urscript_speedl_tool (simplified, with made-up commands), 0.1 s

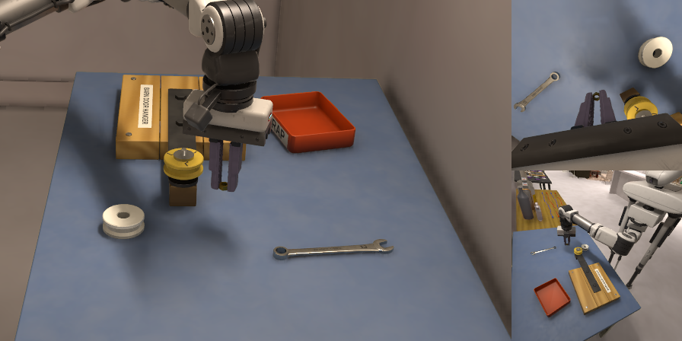R -4 598 1016, 0 100 0, -98 0 21, 12. Base. Camera 679, 3 50 87, 100 -7 0

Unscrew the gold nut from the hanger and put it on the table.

speedl(in_tool([0.000, -0.008, 0.164, -0.02, -0.01, 0.00]), a=5)
rq_move(255)
set_base([0.000, 0.000, 0.00])
